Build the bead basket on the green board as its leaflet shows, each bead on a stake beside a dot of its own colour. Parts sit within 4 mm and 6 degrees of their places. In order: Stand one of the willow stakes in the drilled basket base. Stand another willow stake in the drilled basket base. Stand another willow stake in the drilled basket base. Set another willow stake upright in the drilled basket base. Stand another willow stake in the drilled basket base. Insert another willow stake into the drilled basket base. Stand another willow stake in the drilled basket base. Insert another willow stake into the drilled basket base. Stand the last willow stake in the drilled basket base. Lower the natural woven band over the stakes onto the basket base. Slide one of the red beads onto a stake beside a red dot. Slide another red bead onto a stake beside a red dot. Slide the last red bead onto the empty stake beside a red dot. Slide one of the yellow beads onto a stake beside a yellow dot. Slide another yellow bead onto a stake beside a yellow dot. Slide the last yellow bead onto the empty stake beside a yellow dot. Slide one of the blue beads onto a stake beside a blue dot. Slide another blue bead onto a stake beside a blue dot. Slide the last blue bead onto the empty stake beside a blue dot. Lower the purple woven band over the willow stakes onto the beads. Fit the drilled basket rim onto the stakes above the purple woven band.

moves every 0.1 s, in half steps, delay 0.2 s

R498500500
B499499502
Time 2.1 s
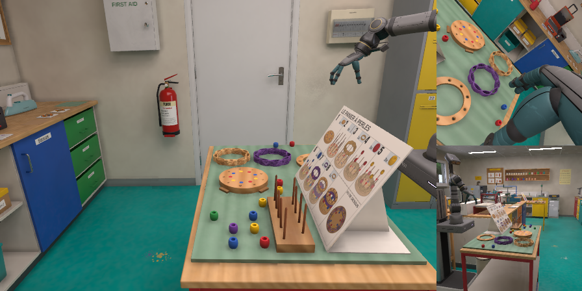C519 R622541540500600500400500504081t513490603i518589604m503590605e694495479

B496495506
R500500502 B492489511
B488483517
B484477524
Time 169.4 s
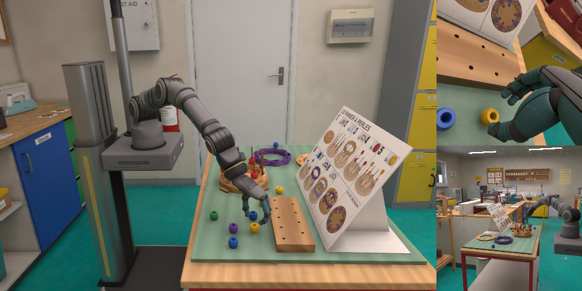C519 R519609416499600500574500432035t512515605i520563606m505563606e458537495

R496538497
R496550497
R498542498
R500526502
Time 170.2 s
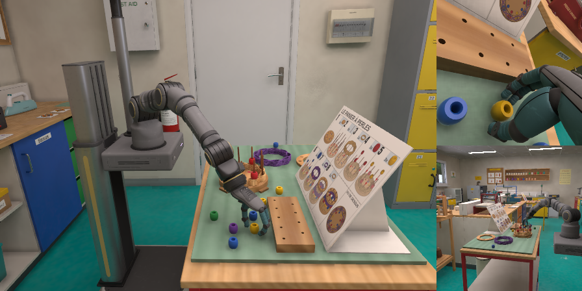C519 R519617416500600500574500432035t512515605i520563606m505563606e458541493

Ri500494500m500494500
Rt500505500i500494500m500493499
Rt500505500i500494500m500493499
Ri500494500m500494500
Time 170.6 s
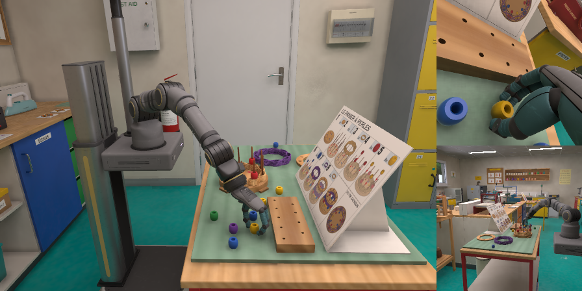C519 R519617416500600500574500432025t513521605i520558606m505557606e458541493

Rt500499500m500499500
Rt500504499i500497499m500499499
Rt501510497i499497498m500497498
Rt501509498m500498499
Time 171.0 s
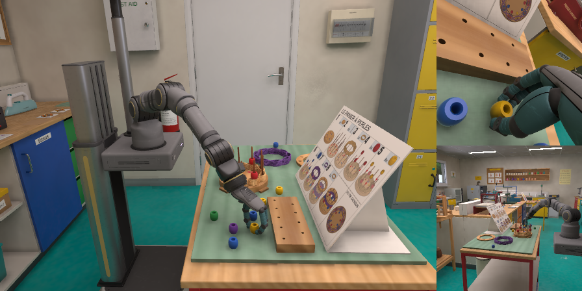C519 R519617416500600500574500432020t513521605i520553606m505553606e458541493

R500496500i499497499m500497499
R500472502i500496499
R502446509500498500500i500495499
R508422534500492500500
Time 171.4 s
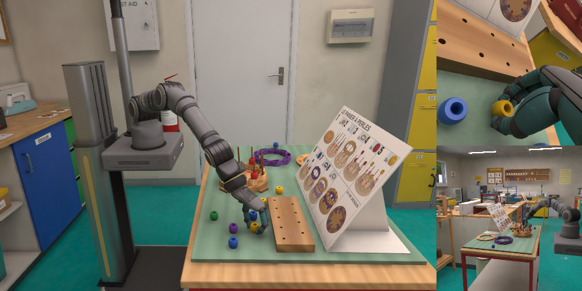C519 R519617416500600500574500432018t513523604i520554605m506553605e458541493

R516416566500482500500
R521424600500472500500
R526436619500466500500t501508498
R528446630502464500500t501509498m500496499
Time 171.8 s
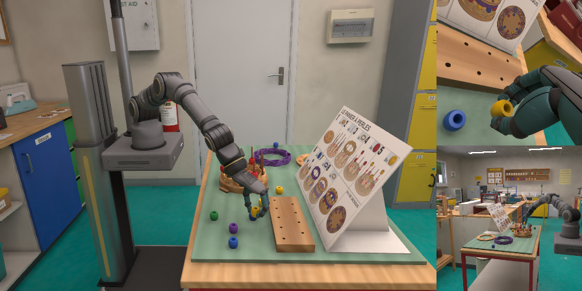C519 R520605422500600499577499436018t513523604i521554605m506553605e457533496

R529450632502464500500i499495499
R529452634502462502500
R529452634502462502500
R529452634502462500500
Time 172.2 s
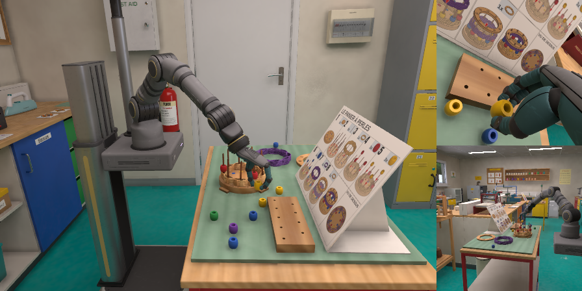C519 R525596442501600500588499452018t513523604i521554606m506553605e453519504

R531452634502462500500
R529452634500462500500
R529454630500462500500
R525460611500468500500
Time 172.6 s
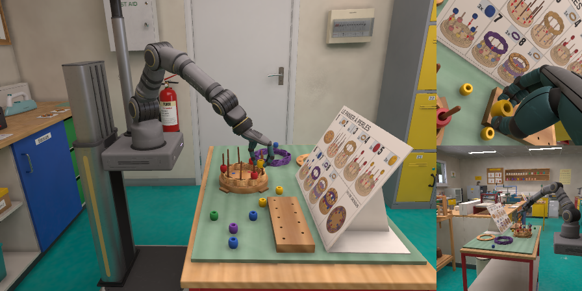C519 R530589464501600500596499472018t513523604i521554606m506553605e449510512

R520468587502474500500
R512480553
hold
R502496509
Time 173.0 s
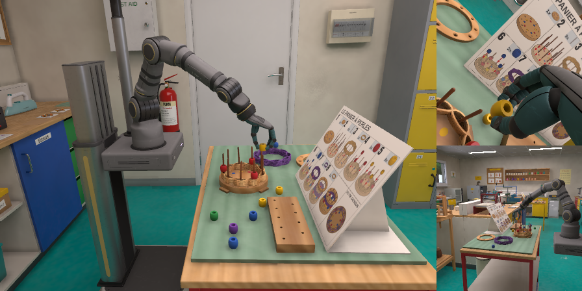C519 R533582481501600499599499489018t513523604i521554606m506553605e446505519

hold
hold
hold
R501516496
R501532494
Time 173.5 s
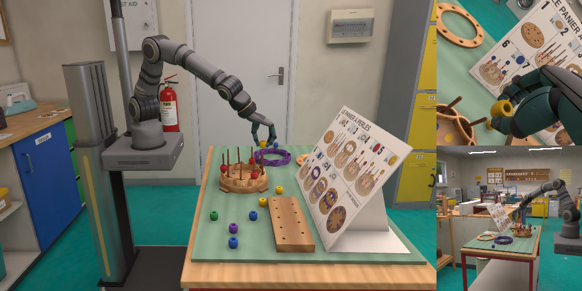C519 R534582483500600500600500491018t513523604i521554606m506553605e446504520

R499540494
R501538496
R500532498
R500532500
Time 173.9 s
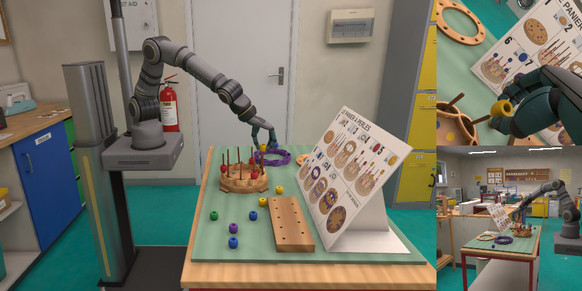C519 R534585483500600500600500491018t513523604i521554606m506553605e447505519

R500546500
R500562500
R500574500
R502572500
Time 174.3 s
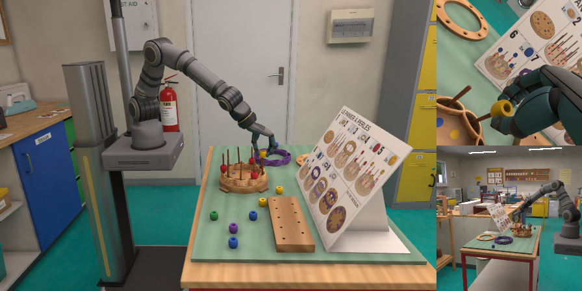C519 R534591483500600500600500491018t513523604i521554606m506553605e448507517

R500558500
R500542500
R500524500
hold
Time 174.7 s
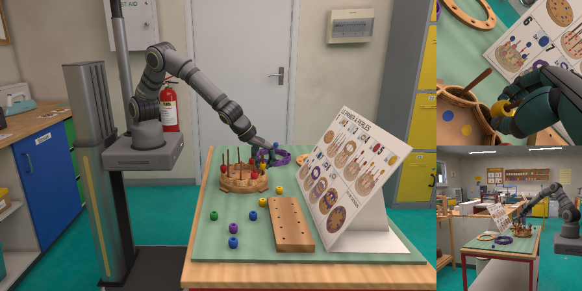C519 R534602483500600500600500491018t513523604i521554606m506553605e450511512

hold
hold
Rt502507499i499496499m499497499
Rt501502500i500499500m500499500
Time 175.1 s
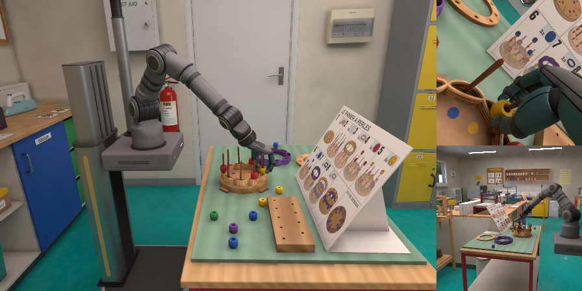C519 R534605483500600500600500491018t513523604i521554606m506553605e451512510

Rt500499500i500501500m500501500
Rt499499500i500501500
Rt499498500i500502500m500502500
Rt500498500i500503500m500503500
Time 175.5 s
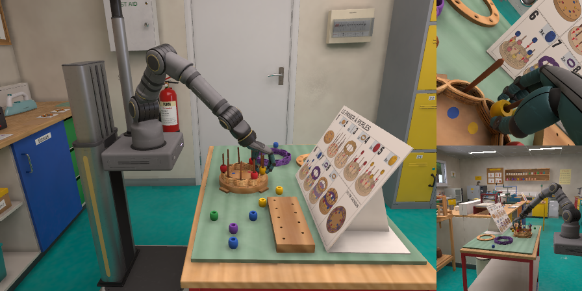C519 R534605483500600500600500491019t514522605i521554606m506553606e451512510

Rt500495500i500507500m500507500
Rt500495500i500507500m500508500
hold
Ri499502500
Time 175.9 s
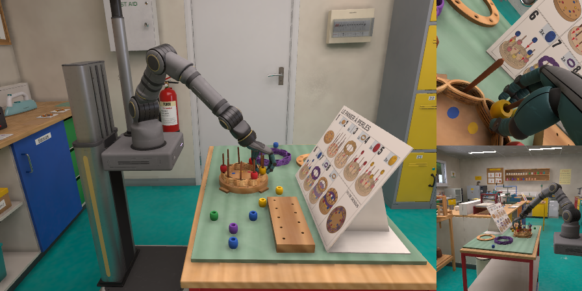C519 R534605483500600500600500491025t513519605i521558606m506557606e451512510

hold
hold
R500494500
R500472500
R500444500
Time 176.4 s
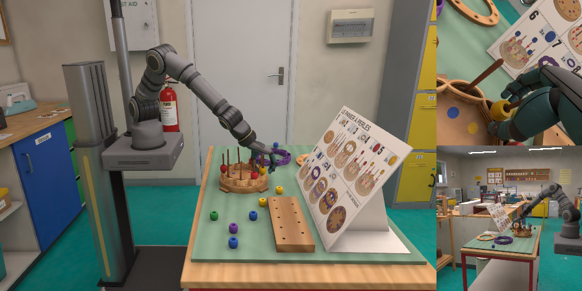C519 R534605483500600500600500491035t513516605i520563606m506563606e451512510

R502406500
R502386500500502500500t500499500i500501500m500501500
R505398497500514500500
R506430491500528500500
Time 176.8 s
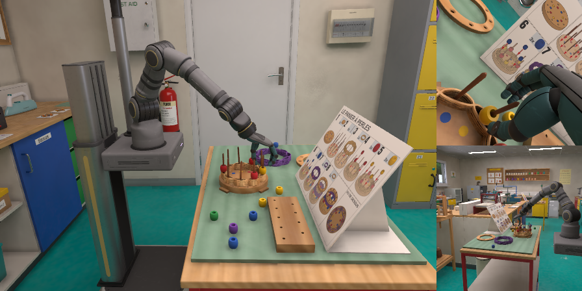C519 R534596483501600500600499491035t513516605i520563606m506563606e449510513

R511466488500540502500
R513488486500546502500
R513498486500550500500
R513502486500550500500
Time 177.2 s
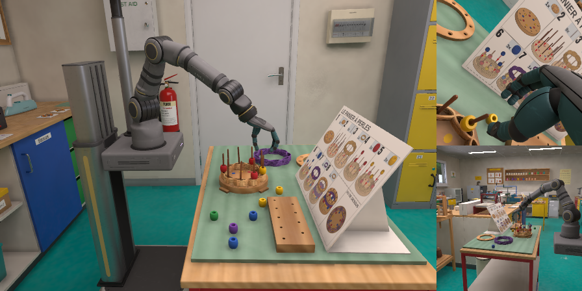C519 R535585481500600500597500476036t513515605i520564606m506564606e448505521

R511502484500550500500
R513502484500550500500
R513502484498550500500
R513502484498550500500
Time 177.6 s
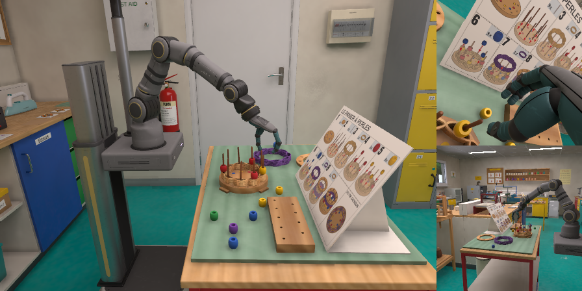C519 R537585479500600501587500450036t513515605i520564606m506564606e452505527

R513504484498550500500
R513502484500550500500
R513502484500550500500
R511502484500550500500
